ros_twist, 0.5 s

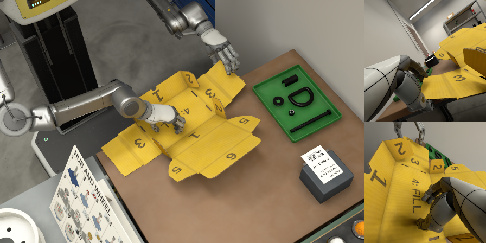R 519 131 18, 0 1 -100, 42 91 1, 47, tips 13 19 133, 25 82 135, 7 84 135, -11 84 132. L 458 423 47, 62 -4 -79, -79 -8 -61, 61, tips 12 -11 134, 25 -88 135, 7 -89 135, -11 -89 131. Base. Camera 1428 -325 1646, -46 27 -85, 57 82 -5

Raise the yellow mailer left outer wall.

right_twist: {linear: {x: 0.000, y: 0.000, z: 0.000}, angular: {x: 0.00, y: 0.00, z: 0.00}}
right_gripper: {position: 0.048}
right_thumb: {thumb_x: 0.000, thumb_y: 0.000, thumb_z: 0.000}
right_index: {index_x: 0.000, index_y: 0.000, index_z: 0.000}
right_middle: {middle_x: 0.000, middle_y: 0.000, middle_z: 0.000}
right_ring: {ring_x: 0.000, ring_y: 0.000, ring_z: 0.000}
left_twist: {linear: {x: 0.013, y: -0.095, z: 0.148}, angular: {x: -0.01, y: -0.02, z: -0.18}}
left_gripper: {position: 0.059}
left_thumb: {thumb_x: 0.002, thumb_y: -0.002, thumb_z: -0.003}
left_index: {index_x: 0.000, index_y: 0.000, index_z: 0.000}
left_middle: {middle_x: 0.000, middle_y: 0.000, middle_z: 0.000}
left_ring: {ring_x: 0.000, ring_y: 0.000, ring_z: 0.000}
cmd_vel: {linear: {x: 0.000, y: 0.000}, angular: {z: 0.000}}
